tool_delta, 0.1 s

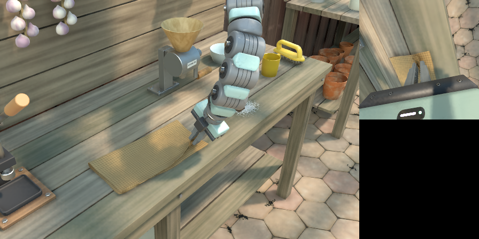R 52 715 932, -33 87 38, 57 50 -66, 9. Base. Camera 740, 0 57 82, 100 0 0

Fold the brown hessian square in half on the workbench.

R500497495500500500519
